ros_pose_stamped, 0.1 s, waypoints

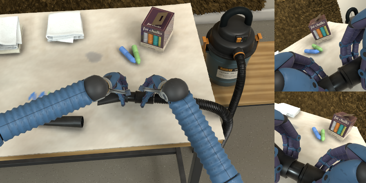R 862 -393 76, 10 44 -89, 98 -21 0, 44, tips 12 16 146, 22 75 143, 5 75 143, -11 75 139. L 876 -318 77, 4 -34 -94, -98 15 -9, 40, tips 12 -15 145, 23 -71 143, 5 -69 143, -11 -76 138. Camera -174 -248 1420, 62 -7 -78, -10 -100 1
right_pose: {position: {x: 0.8615, y: -0.3928, z: 0.0761}, orientation: {x: -0.756, y: -0.612, z: -0.182, w: 0.145}}
right_gripper: {position: 0.0438}
right_thumb: {thumb_x: 0.0121, thumb_y: 0.0163, thumb_z: 0.1460}
right_index: {index_x: 0.0216, index_y: 0.0751, index_z: 0.1433}
right_middle: {middle_x: 0.0049, middle_y: 0.0752, middle_z: 0.1428}
right_ring: {ring_x: -0.0113, ring_y: 0.0750, ring_z: 0.1392}
left_pose: {position: {x: 0.8761, y: -0.3184, z: 0.0769}, orientation: {x: 0.637, y: -0.751, z: 0.144, w: 0.097}}
left_gripper: {position: 0.0405}
left_thumb: {thumb_x: 0.0124, thumb_y: -0.0146, thumb_z: 0.1450}
left_index: {index_x: 0.0227, index_y: -0.0707, index_z: 0.1426}
left_middle: {middle_x: 0.0052, middle_y: -0.0694, middle_z: 0.1431}
left_ring: {ring_x: -0.0106, ring_y: -0.0756, ring_z: 0.1382}

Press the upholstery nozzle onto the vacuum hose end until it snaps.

right_pose: {position: {x: 0.8614, y: -0.3866, z: 0.0761}, orientation: {x: -0.752, y: -0.617, z: -0.180, w: 0.148}}
right_gripper: {position: 0.0298}
right_thumb: {thumb_x: 0.0167, thumb_y: 0.0494, thumb_z: 0.1440}
right_index: {index_x: 0.0204, index_y: 0.0516, index_z: 0.1370}
right_middle: {middle_x: 0.0048, middle_y: 0.0617, middle_z: 0.1375}
right_ring: {ring_x: -0.0095, ring_y: 0.0662, ring_z: 0.1369}
left_pose: {position: {x: 0.8723, y: -0.3277, z: 0.0753}, orientation: {x: 0.629, y: -0.755, z: 0.169, w: 0.082}}
left_gripper: {position: 0.0252}
left_thumb: {thumb_x: 0.0174, thumb_y: -0.0495, thumb_z: 0.1432}
left_index: {index_x: 0.0208, index_y: -0.0457, index_z: 0.1336}
left_middle: {middle_x: 0.0054, middle_y: -0.0539, middle_z: 0.1363}
left_ring: {ring_x: -0.0101, ring_y: -0.0683, ring_z: 0.1354}
